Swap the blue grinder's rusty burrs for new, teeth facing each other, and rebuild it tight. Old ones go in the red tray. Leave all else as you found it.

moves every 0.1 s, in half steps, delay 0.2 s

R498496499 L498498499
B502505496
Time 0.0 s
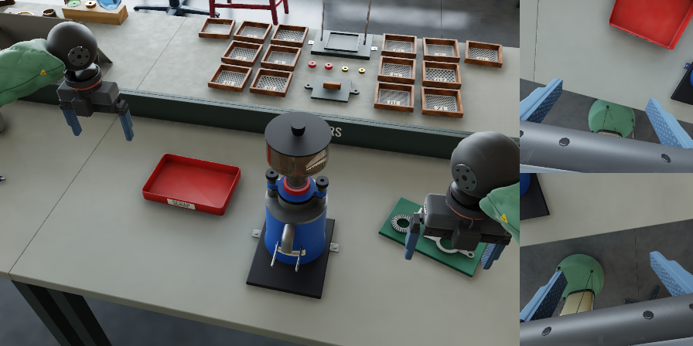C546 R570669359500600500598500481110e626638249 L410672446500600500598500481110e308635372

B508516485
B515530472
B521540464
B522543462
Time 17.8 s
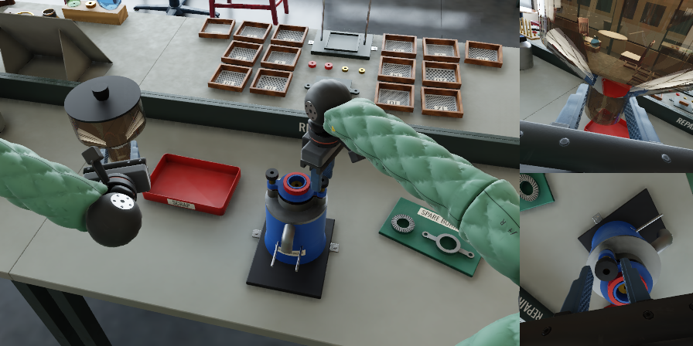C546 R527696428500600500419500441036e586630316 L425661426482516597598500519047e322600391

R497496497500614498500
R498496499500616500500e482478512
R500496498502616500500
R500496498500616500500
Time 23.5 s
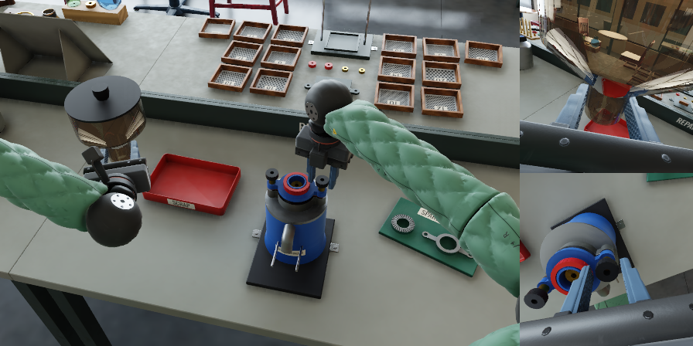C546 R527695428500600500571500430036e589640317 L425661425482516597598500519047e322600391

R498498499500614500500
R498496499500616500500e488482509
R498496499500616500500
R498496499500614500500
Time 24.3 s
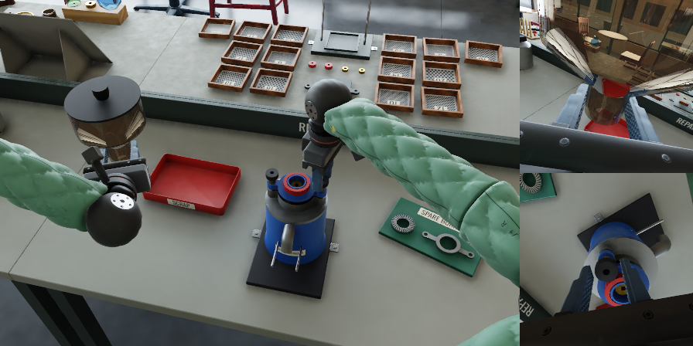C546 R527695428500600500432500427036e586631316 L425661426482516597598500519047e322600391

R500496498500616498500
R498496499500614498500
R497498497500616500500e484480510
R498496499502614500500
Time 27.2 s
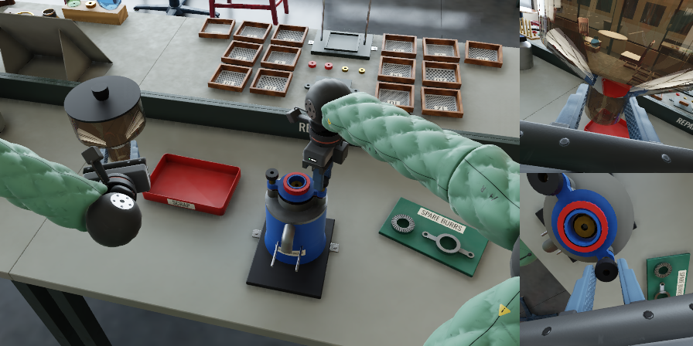C546 R527695428500600500546500589026e577611314 L425661425482516597598500519047e322601391

R500498498500384500500
R500498498500384500500
R500498498500384500500e512542516
R500498498500384500500
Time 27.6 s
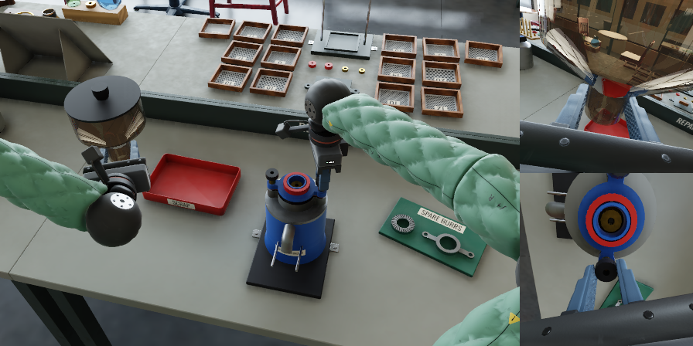C546 R527695428500600500471500596026e581618315 L425661426482516597598500519047e322600391

R498498499500384500500e506536517
R500498498500386500500
R500498498500384500500e506534515
R500498498500384500500
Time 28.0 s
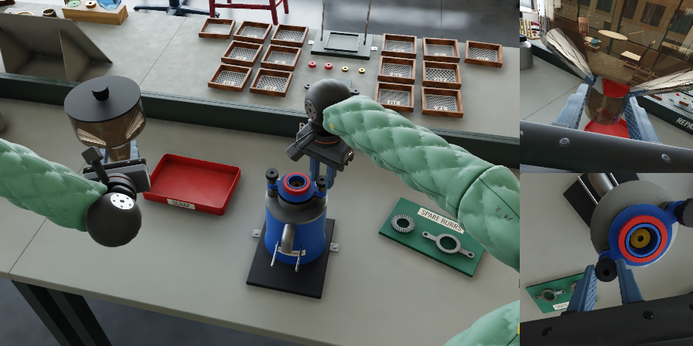C546 R527695428500600500411500545026e584624315 L425661425482516597598500519047e322601391

R500498498500384500500
R498498499500386500500e502530518
R498498499500386500500
R498498499500382500500
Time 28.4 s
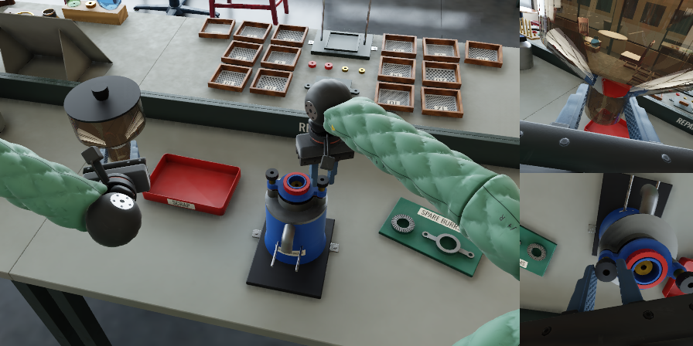C546 R527695428500600500410500456026e586630315 L425661426482516597598500519047e322601391

R500498498500384500500e502530516
R498498499500384500500
R498498499500384500500
R498498499500384500500e498524517
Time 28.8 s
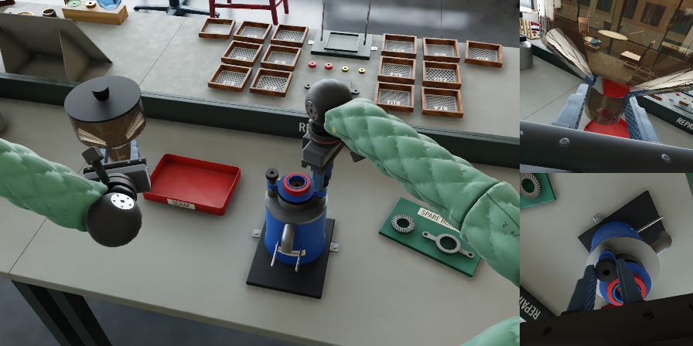C546 R527695428500600500461500408026e588634316 L425661426482516597598500519047e322600391

R498498499500384500500
R498498499500384500500
R498498499500386500500e499526515
R498498499500384500500
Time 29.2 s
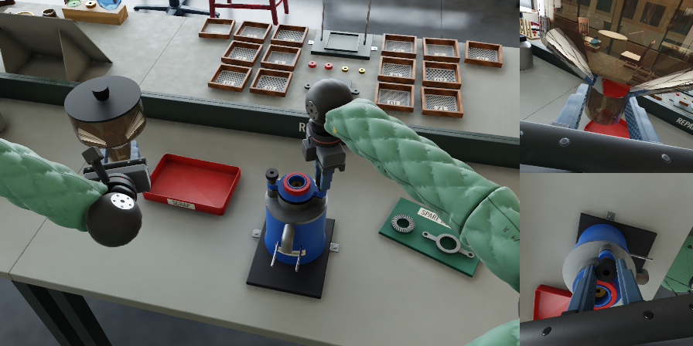C546 R527695428500600500541500409026e589639317 L425661425482516597598500519047e322600391

R498498499500386500500
R498498499500384500500e497524515
R498498499500394500500
R498498499500430500500
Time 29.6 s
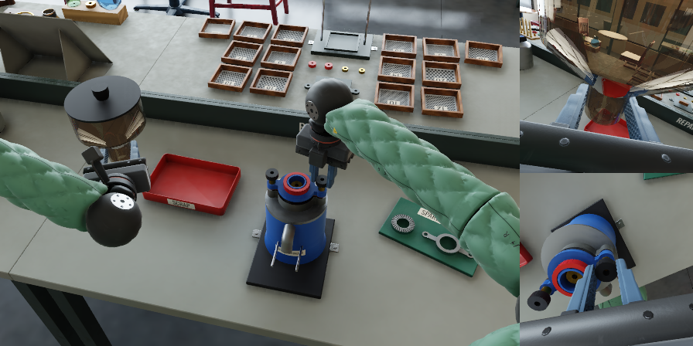C546 R527695428500600500595500468026e589643317 L425661425482516597598500519047e322600391

R500498498500472500500
hold
hold
R498498499500506500510
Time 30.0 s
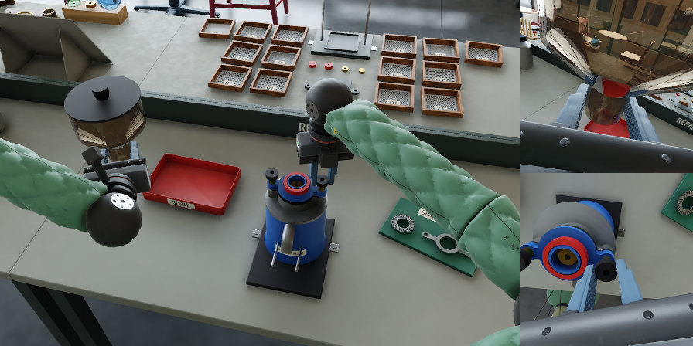C546 R527695428500600500600500509026e590644317 L425661425482516597598500519047e322600391

R498498499500518500500
R498498499500556500500e492494510
R500496498500592500500
R497494497500612500500
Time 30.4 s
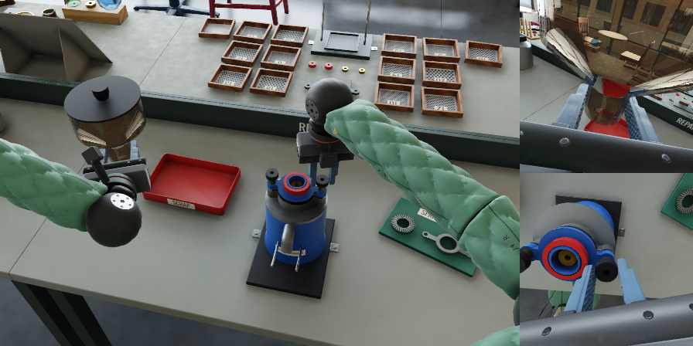C546 R527695428500600500600500492036e589643317 L425661426482516597598500519047e322600391

R497496497500616500500e490484509
R498496499502616500500
R500496498500614500500
R500498498500616500500e490490511
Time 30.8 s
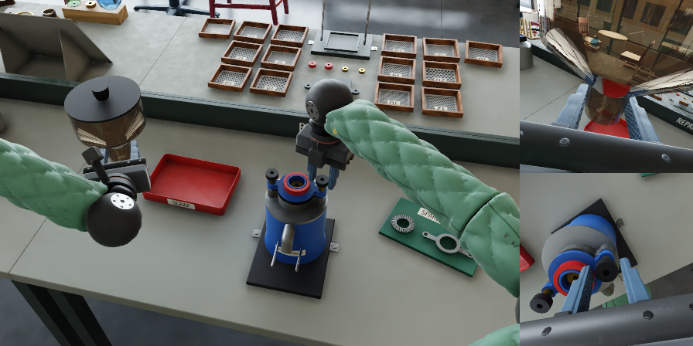C546 R527695428500600500571500430036e589639316 L425661425482516597598500519047e322600391

R500496498500616500500
R498494499500614500500e488482509
R498498499500616500500
R498496499500616500500
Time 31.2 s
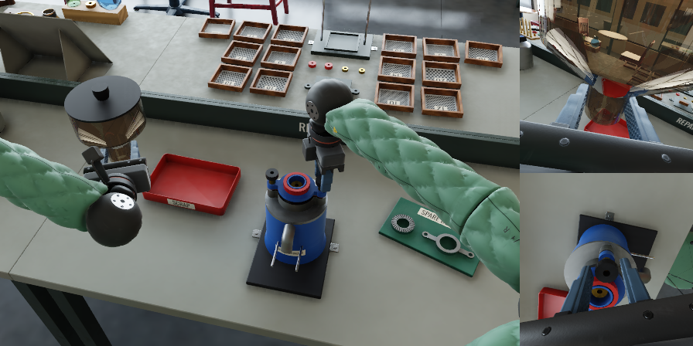C546 R527695428500600500498500400036e588635316 L425661426482516597598500519047e322600391

R498496499500616498500e486482511
R500496498500614498500
R498496499500616500500e484476510
R497498497500616500500
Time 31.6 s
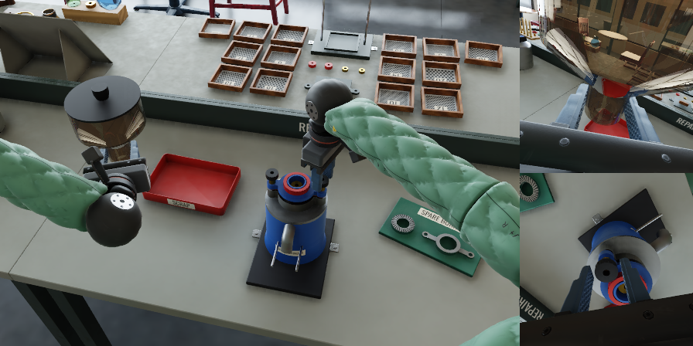C546 R527695428500600500425500433036e586631316 L425661426482516597598500519047e322600391

R498494499500614500500
R498496499500618500500e484482512
R500498498502618500500
R500496498500616498500
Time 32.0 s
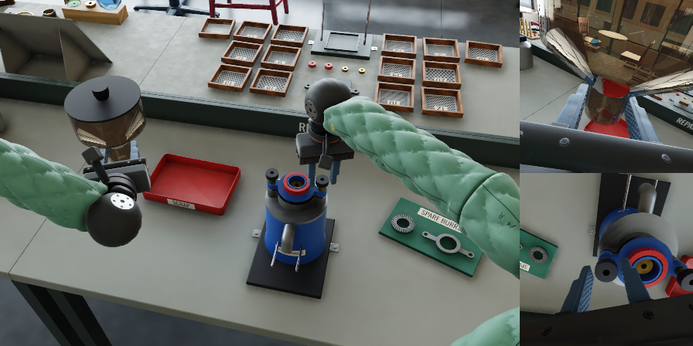C546 R527695428500600499402500519036e584626315 L425661425482516597598500519047e322600391

R500496498500614500500e480478513
R498496499500614500500
R497496497500614500500
R498496499500616500500e476472514
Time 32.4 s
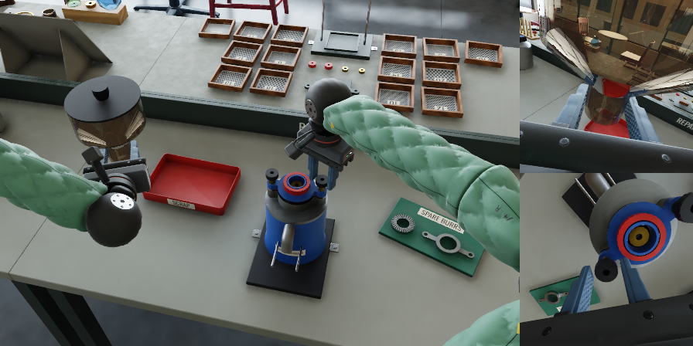C546 R527695428500600500439500579036e582619314 L425661426482516597598500519047e322601391

R500496498500614500500
R498496499500616500500
R499498496500608500500
R498496499500570500500
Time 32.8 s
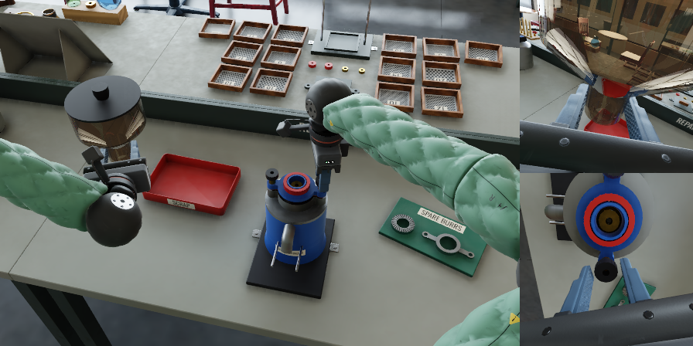C546 R527695428499600500516500599036e578613314 L425661426482516597598500519047e322600391

R500496498500528498500
hold
R500496498500500500500
R500498498500498500463
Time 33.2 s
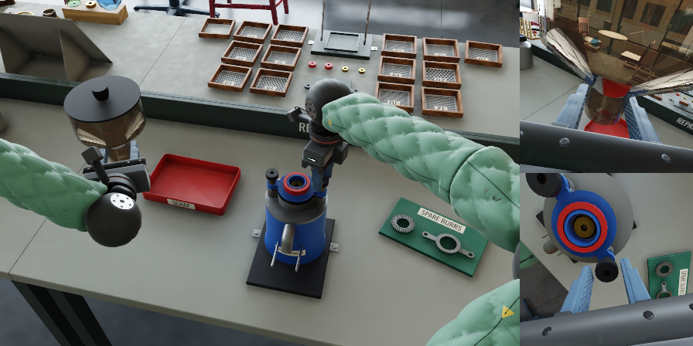C546 R527695428500600500555500584036e576610314 L425661426482516597598500519047e322600391

R500498498500494500500e493506514
R498496499500482500500
R498496499500446500500
R500496498500410500500
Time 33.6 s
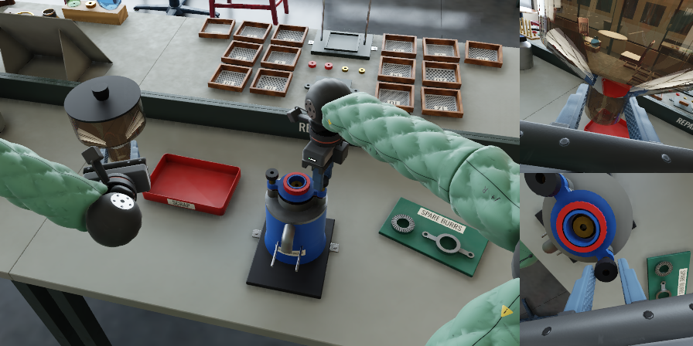C546 R527695428500600500550500587026e576610314 L425661425482516597598500519047e322601391

R500496498500388500500e516544517
R500496498500384502500
R498496499500382502500
R498496499500386500500e510538516
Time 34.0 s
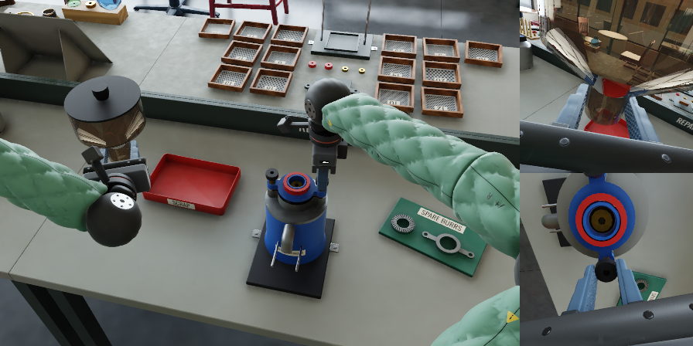C546 R527695428500600500491500600026e580617314 L425661426482516597598500519047e322600391

R498496499500384500500
R498496499500384500500
R500496498500382500500e508536515
R500496498500384500500
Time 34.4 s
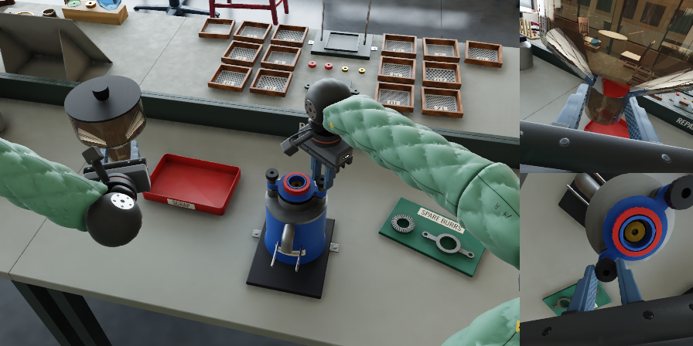C546 R527695428500600499422500562025e583623315 L425661425482516597598500519047e322600391

R498496499500386500500
R498496499500386500500e506534515
R498496499500384500500
R500496498500382500500e503528514
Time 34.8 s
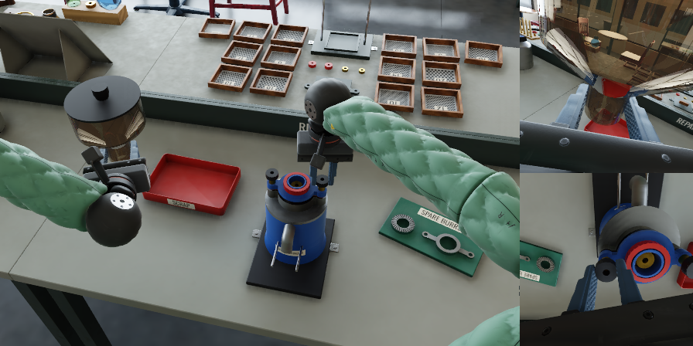C546 R527695428501600500401500485025e586629316 L425661426482516597598500519047e322600391

R500496498500384502500
R500496498500384500500e501528514
R500496498500386500500
R498496499500384500500e500528516
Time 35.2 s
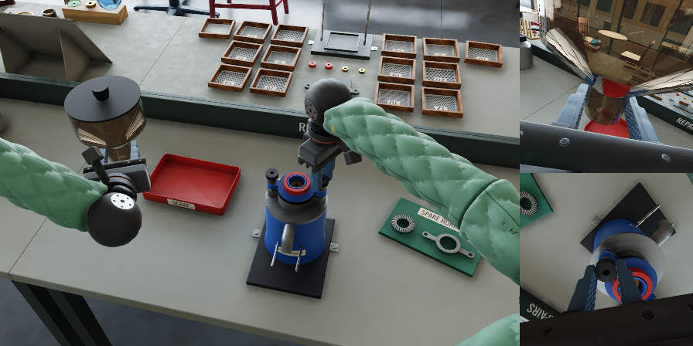C546 R527695428500600500444500417025e587634316 L425661425482516597598500519047e322600391

R498496499500386500500
R498496499500386500500e499524515
R498496499500386500500
R498496499500382500500e497522515
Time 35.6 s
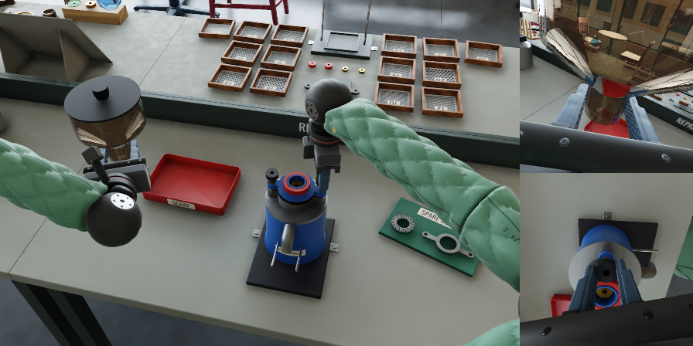C546 R527695428500600500532500405025e588638316 L425661426482516597598500519047e322600391

R498496499500382500500
R498496499500384500500
R498496499500384500500e497524515
R498496499500392500500
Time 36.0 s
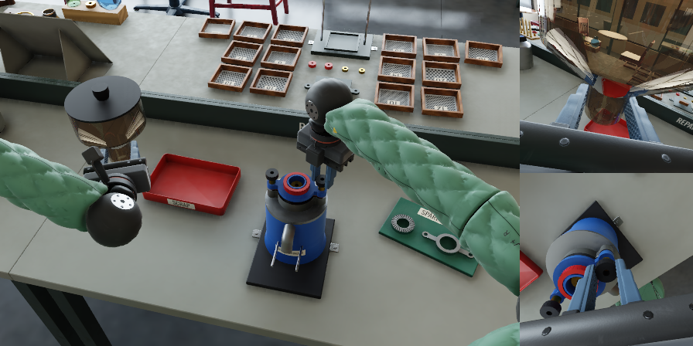C546 R527695428500600500591500460025e589642317 L425661425482516597598500519047e322600391

R498496499500432500500
R500496498500470500500
hold
R500496498500500500500
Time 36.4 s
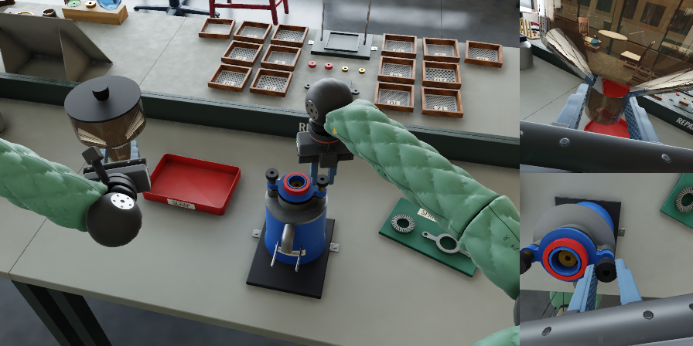C546 R527695428500600500600500510025e590644317 L425661425482516597598500519047e322600391

R498496499500502500512
R498496499500506500500
R498496499500518500500
R498496499500554500500e492492510
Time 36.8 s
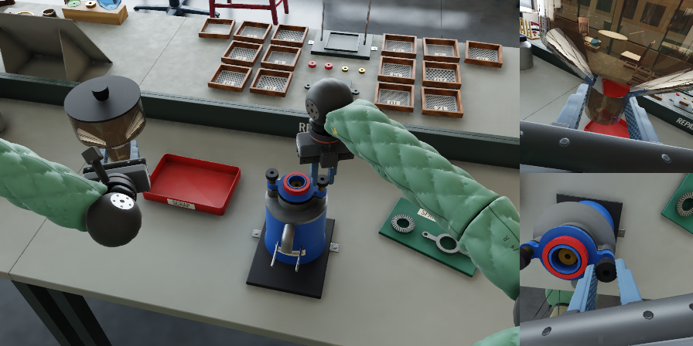C546 R527695428500600500600500509025e590644317 L425661425482516597598500519047e322601391

R497496497500588500500
R499496496500606500500
R500498498500610500500e492490508
R500496500500612500500
